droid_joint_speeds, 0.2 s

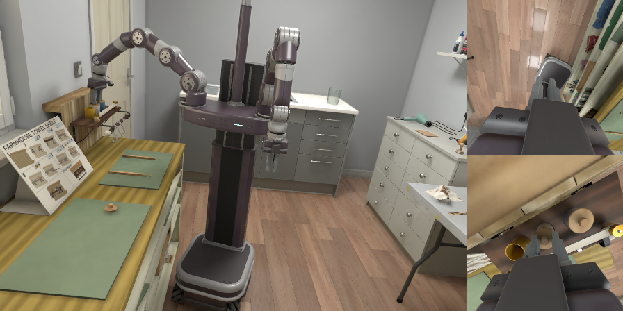R joints 93 50 3 73 0 42 0, 33 -745 286, -1 -21 -98, -100 4 0, 28. L joints 15 18 27 122 -1 12 1, 328 260 222, 0 0 -100, 26 -97 -1, 13. Torso joints 824. Base. Camera 1558 368 739, -91 -20 -37, -25 96 10

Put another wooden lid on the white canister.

[-0.02, -0.20, -0.02, 0.11, 0.00, 0.11, -0.01, 0.70, 0.01, 0.01, 0.00, -0.01, 0.01, 0.00, -0.03, 0.86, 0.000, 0.000, 0.000, 0.00]
